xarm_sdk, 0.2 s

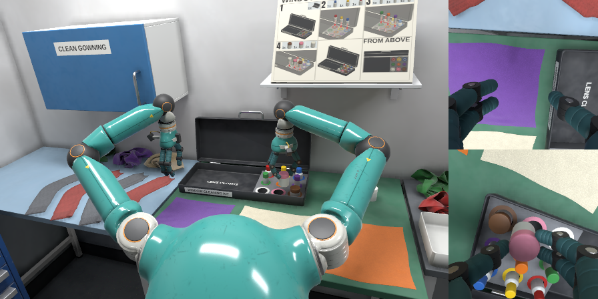R 515 -154 116, 0 1 -100, -21 98 1, 29, tips 0 -24 145, 12 22 147, -12 22 146. L 472 237 168, 0 0 -100, 98 -22 0, 59, tips 0 39 145, 12 -38 147, -12 -37 146. Base. Camera -530 -111 698, 90 14 -42, 12 -99 -8
right.set_servo_cartesian([514.6, -154.3, 116.4, 179.5, 0.2, -167.9])
right.set_gripper_position(192)
right.move_thumb(0.0, -23.5, 145.4)
right.move_index(11.5, 21.7, 146.6)
right.move_middle(-11.5, 22.5, 146.5)
left.set_servo_cartesian([472.4, 237.3, 168.2, 179.8, 0.0, 77.4])
left.set_gripper_position(399)
left.move_thumb(0.0, 38.7, 145.1)
left.move_index(11.5, -37.9, 146.6)
left.move_middle(-11.5, -37.4, 146.4)
base.move(0.0, 0.0, 0.0)

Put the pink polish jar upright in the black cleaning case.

right.set_servo_cartesian([522.0, -135.0, 103.4, 179.4, 0.3, -167.8])
right.set_gripper_position(91)
right.move_thumb(0.0, -15.4, 143.2)
right.move_index(11.5, 15.2, 144.7)
right.move_middle(-11.5, 16.1, 145.4)
left.set_servo_cartesian([472.5, 237.3, 168.1, 179.8, 0.0, 77.4])
left.set_gripper_position(403)
left.move_thumb(0.0, 38.9, 145.1)
left.move_index(11.5, -37.5, 146.7)
left.move_middle(-11.5, -37.2, 146.5)
